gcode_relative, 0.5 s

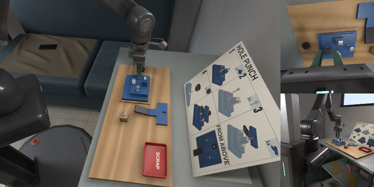R 580 -74 861, 0 0 -100, -56 -83 0, 30. Camera 312 -538 1346, 33 55 -77, 87 -48 3

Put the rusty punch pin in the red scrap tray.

G91 G1 X-0.2 Y-0.2 Z-12.4 A0.0 B0.1 C-0.1 S0.4
